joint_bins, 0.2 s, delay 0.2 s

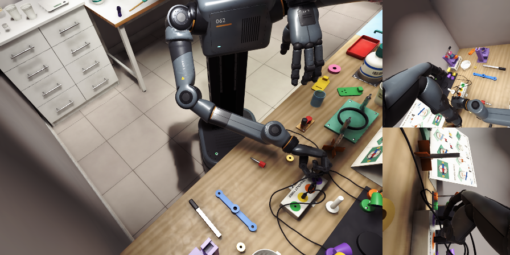R joints 45 13 -64 68 -24 -15 23, 659 174 65, 80 14 -58, 7 94 33, 0, tips 16 33 108, 25 54 109, 6 45 63, -14 43 56. L joints 104 60 -56 95 -97 99 -123, 510 47 461, 0 0 -100, -100 0 0, 96, tips 17 13 122, 29 -106 123, 6 -107 125, -18 -107 121. Torso joints 634. Base. Camera 996 -217 911, -60 -2 -80, 11 99 -12

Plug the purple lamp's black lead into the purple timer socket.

129 126 129 125 128 130 128 1 128 128 128 128 128 128 128 128 128 128 128 128 128 128 128 128 128 128 128 255 128 128 128 128 128 128 128 128 128 128 128 128 128 128 128 128
